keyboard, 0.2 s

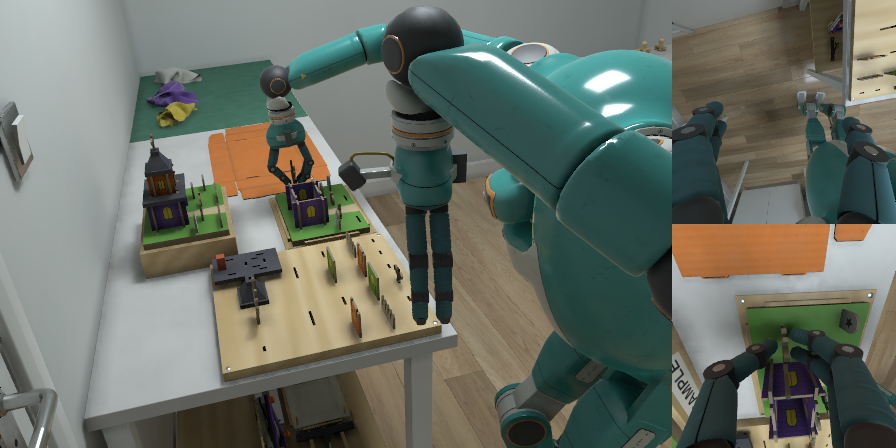R -144 581 1304, 6 100 0, 97 -6 25, 13, tips 0 -16 145, 12 15 147, -12 14 147. L 68 359 548, 0 100 0, 1 0 100, 126, tips 0 75 145, 12 -74 147, -12 -74 147. Base. Camera 631, -4 48 88, 100 7 0

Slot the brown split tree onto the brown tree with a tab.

-
